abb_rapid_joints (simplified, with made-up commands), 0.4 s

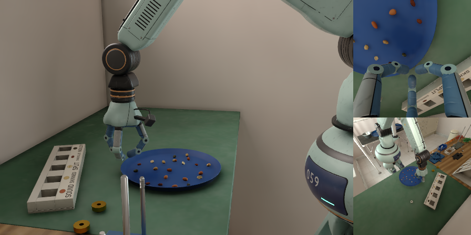R joints 21 42 93 4 37 -35, 496 -196 45, 2 -1 -100, 98 19 2, 15, tips 0 -15 133, 13 8 132, -14 8 133. Torso joints 281. Base. Camera 523 631 363, -19 -95 -25, -98 20 0
MoveAbsJ [20.6,41.7,93.3,4.2,36.6,-34.8], v10, fine, tool0;
g_MoveTo 15.1;
Set_thumb [0.0,-15.5,132.9];
Set_index [13.5,7.7,132.5];
Set_middle [-13.5,7.8,132.7];
Set_torso [281.2];
Set_base [0.0,0.0,0.0];

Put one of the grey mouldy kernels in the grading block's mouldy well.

MoveAbsJ [21.4,41.4,98.4,5.3,33.0,-22.5], v100, fine, tool0;
g_MoveTo 14.8;
Set_thumb [0.0,-15.4,132.9];
Set_index [13.2,7.4,132.5];
Set_middle [-13.3,7.6,132.7];
